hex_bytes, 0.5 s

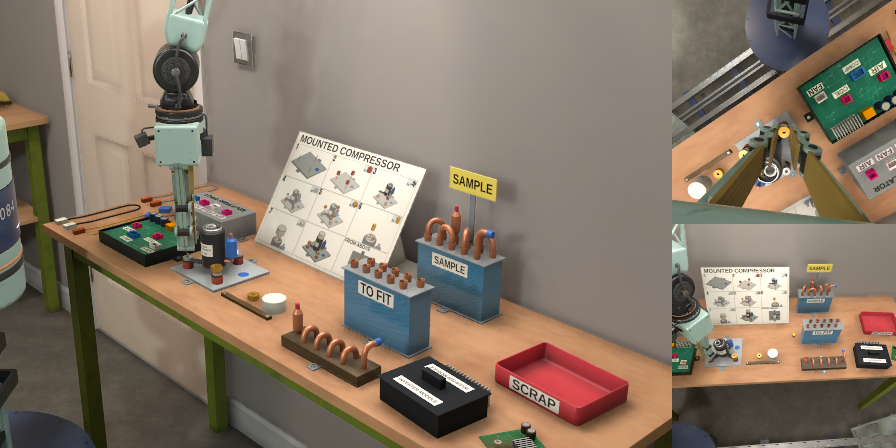R -297 680 1731, 0 100 0, -2 0 100, 21. Base. Camera 1458, 0 35 94, 100 0 0

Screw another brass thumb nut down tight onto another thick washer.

80180288D800800800E5C800800800
